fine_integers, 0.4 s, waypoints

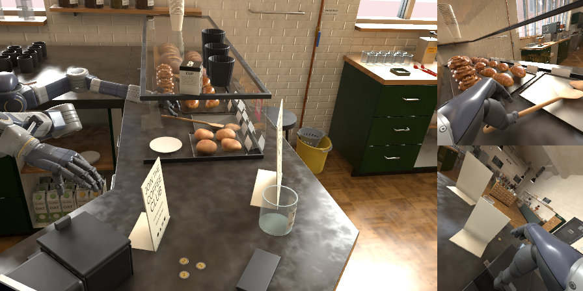R 458 -471 201, 36 -11 -93, 88 -29 38, 96, tips 15 -12 123, 21 106 124, 4 106 125, -13 107 122, -28 104 102. L 751 311 49, 59 1 -81, -41 -86 -31, 11, tips 15 -28 124, 15 -65 125, 6 -44 74, -10 -40 66, -21 -39 59. Camera 645 -1258 750, 17 86 -49, 98 -17 5
45769,-47148,20116,22766,16518,3253,9600,1496,-1204,12306,2111,10565,12424,395,10633,12532,-1254,10669,12163,-2815,10436,10223,75101,31058,4943,-27322,7549,-8877,1126,1534,-2787,12361,1546,-6468,12468,648,-4359,7350,-1002,-3998,6553,-2135,-3905,5933

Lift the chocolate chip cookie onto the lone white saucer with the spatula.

45752,-47119,20135,22772,16522,3266,9600,1492,-1200,12307,2112,10562,12425,393,10631,12533,-1256,10666,12164,-2816,10434,10224,75231,30792,4490,-27759,7119,-8754,1320,1515,-2661,12478,1527,-6698,12585,650,-4357,7470,-1001,-4008,6619,-2094,-3907,5953
